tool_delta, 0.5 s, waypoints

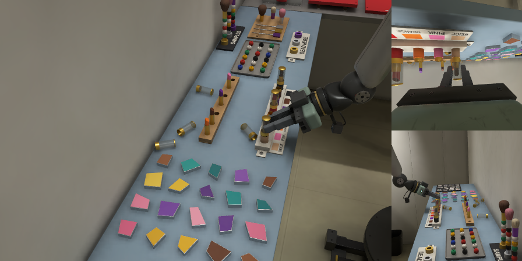R 162 616 752, -86 50 5, -6 0 -100, 20. Base. Camera 689, -2 64 77, 100 3 0

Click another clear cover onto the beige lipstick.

R507500508500500500480 B500500500
